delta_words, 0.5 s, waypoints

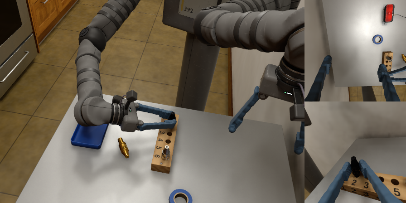R 101 690 670, 95 26 19, 20 0 -98, 22. L 277 478 430, 0 100 0, -93 0 38, 124. Camera 759, 4 68 74, 100 -7 0

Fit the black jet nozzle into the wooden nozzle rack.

R down 13 close 22
